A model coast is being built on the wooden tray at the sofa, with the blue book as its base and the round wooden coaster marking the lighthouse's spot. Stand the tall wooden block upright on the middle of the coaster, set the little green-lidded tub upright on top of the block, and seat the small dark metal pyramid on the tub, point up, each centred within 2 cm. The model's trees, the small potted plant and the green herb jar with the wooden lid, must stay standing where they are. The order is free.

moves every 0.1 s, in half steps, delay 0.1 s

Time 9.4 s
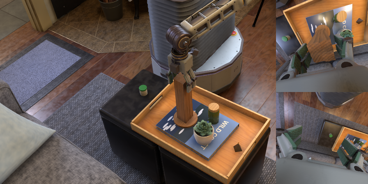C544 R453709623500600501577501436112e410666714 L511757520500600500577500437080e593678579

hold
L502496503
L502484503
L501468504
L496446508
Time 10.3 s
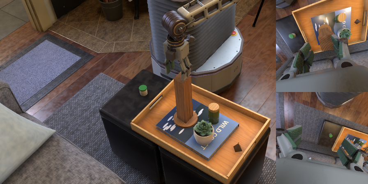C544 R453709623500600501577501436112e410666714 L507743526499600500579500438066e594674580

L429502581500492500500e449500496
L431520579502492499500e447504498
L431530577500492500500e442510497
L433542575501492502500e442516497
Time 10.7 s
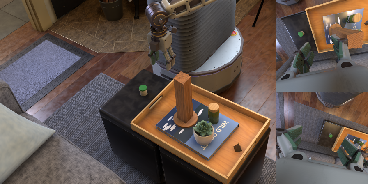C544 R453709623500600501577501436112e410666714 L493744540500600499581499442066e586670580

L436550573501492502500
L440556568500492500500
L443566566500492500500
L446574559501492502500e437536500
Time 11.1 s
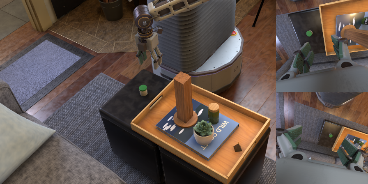C544 R453709623500600501577501436112e410666714 L477757557501600500585499448066e574672581

L453580555501492502500e438540502
L460584547498492501500e439546503
L465592541498492501500e445554504
L471598532499494503500e449564504
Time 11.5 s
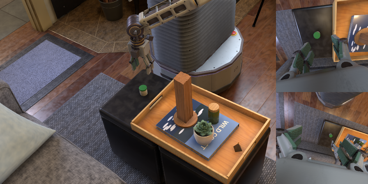C544 R453710623500600501577501436112e410666714 L467775569501600500588499453066e562678581

L480598524501494502500e455568505
L490592517500494500500e461560507
L494578512498496501500
L496554505498498501500
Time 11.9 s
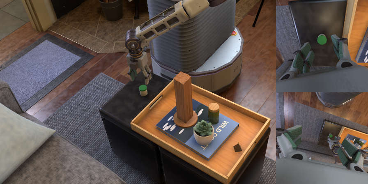C544 R453709623500600501577501436112e410666714 L463796573501600500590499457066e552689583

L501532502
L503512501
L501502502
hold
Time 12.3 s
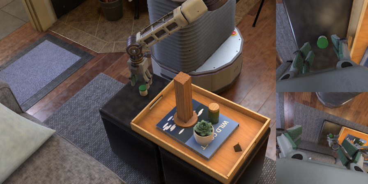C544 R453709623500600501577501436112e410666714 L463803573500600500591500458066e550694584

hold
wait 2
L501500502
hold
hold
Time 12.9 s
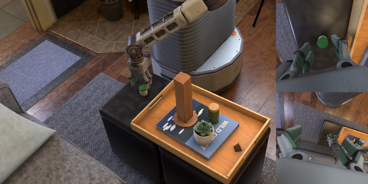C544 R453709623500600501577501436112e410666714 L463803573500600500591500458066e550694584

L501498502
hold
L501498502
L501504502
L501516502
L501532502
L503546501
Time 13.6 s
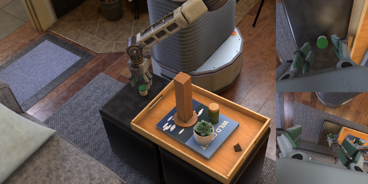C544 R453709623500600501577501436112e410666714 L463804573500600500591500458066e550695584

L504546502
L502532503
L499516503e486520507
L499506503e492516506
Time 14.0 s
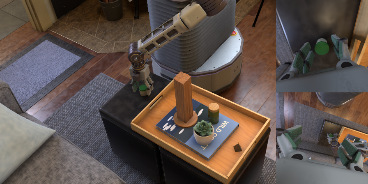C544 R453709622500600501577501436112e410666714 L463813573500600500591500458066e548701584

Le495518503
L502500503500498500500
hold
hold
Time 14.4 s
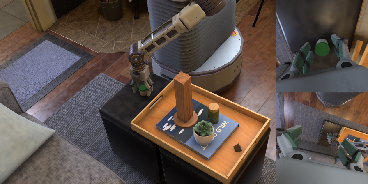C544 R453709623500600501577501436112e410666714 L463814573500600500591500458066e547701585

L501498502500500500469
hold
hold
hold
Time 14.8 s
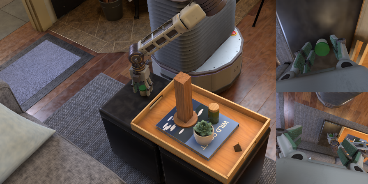C544 R453709623500600501577501436112e410666714 L463814573500600500591500459051e547701585

hold
hold
hold
hold
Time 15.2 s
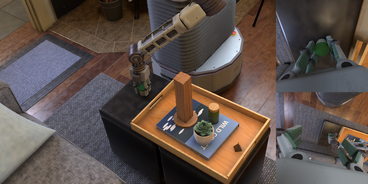C544 R453709623500600501577501436112e410666714 L463814573500600500591500459038e547701585

L501486502
L501468502
L502440499
Re508504477 L505418497e517466493
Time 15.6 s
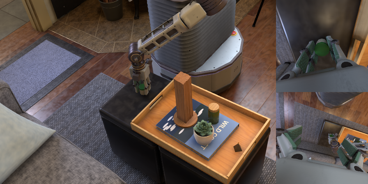C544 R453709623500600501577501436112e410666714 L464811573500600500591500459038e549699584

L510404493e522456492
L515400487
L521400481
L526402475
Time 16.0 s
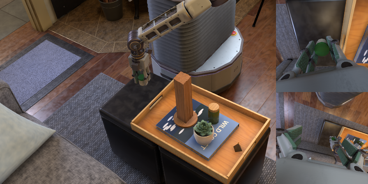C544 R453709623500600501577501436112e410666714 L466792571500600500591500459038e555687582

L530406470e540470494
L535408466e539468497
L539412461e539476497
L543416456e541486496
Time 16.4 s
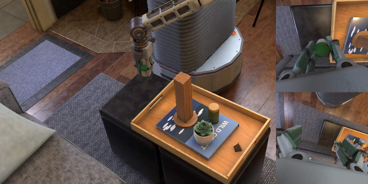C544 R453709623500600501577501436112e410666714 L472771564499600500591501459038e566677581

L546420451e539488497
L548424450e538490498
L551430448e536494499
L555434445e532496500
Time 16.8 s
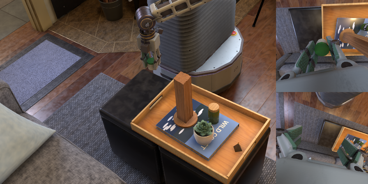C544 R453709623500600501577501436112e410666714 L482754553499600500591501459038e577671580

L558438443e529500500
L558442440e526504499
L561450436e522506500
L562458435e516508499
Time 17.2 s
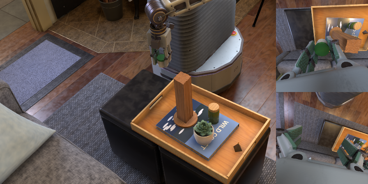C544 R453709623500600501577501436112e410666714 L493742542500600500591501459038e587669581

L565474436e512512496
L560488439e507518495
L546514454e498524494
L529534472e493526493
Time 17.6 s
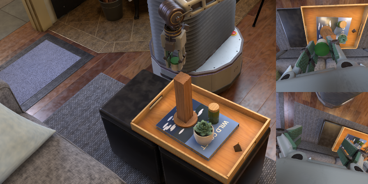C544 R453709623500600501577501436112e410666714 L508734525500600501591501459038e593669581

L515534490
L503524501
L499512506
hold
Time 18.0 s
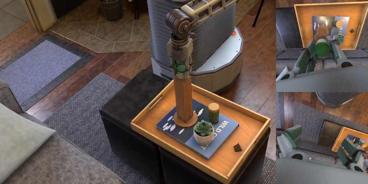C544 R453709623500600501577501436112e410666714 L512741521500600501591500459038e595672580

L499498503
L499498503498502501500
hold
hold
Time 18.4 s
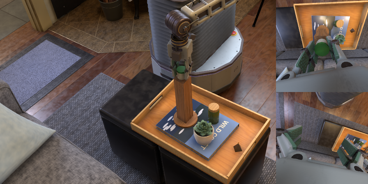C544 R453709623500600501577501436112e410666714 L512741521500600500591500458038e595672580

hold
hold
hold
L501498504
hold
L501498504
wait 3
L501502504
L501506504
L499506503
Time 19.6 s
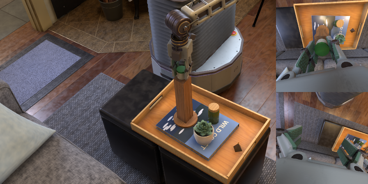C544 R453709623500600501577501436112e410666714 L512742521500600500591500458038e595672580

L499506503
L501506504
L501498504
hold
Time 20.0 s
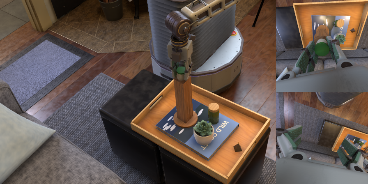C544 R453709623500600501577501436112e410666714 L512743521500600500591500458038e595673580

hold
hold
hold
hold
L502498503500500500523
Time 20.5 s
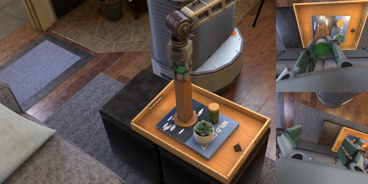C544 R453709623500600501577501436112e410666714 L512743521500600500591500458038e595673580

hold
hold
hold
hold
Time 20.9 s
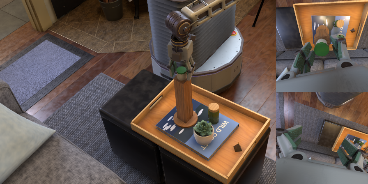C544 R453709623500600501577501436112e410666714 L512743521500600500591500458061e595673580

hold
L499486503
L501470502
L514456495496498501500
L530452484491496504469
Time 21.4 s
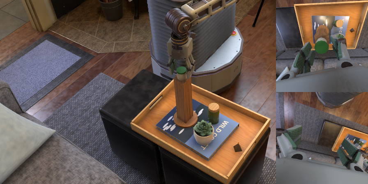C544 R453709623500600501577501436112e410666714 L512739521500600499591500458061e595672580

L555464467485494506500
L575480450481492508500e549510508
L585498446478492508500e556516510
L583510445475492510500
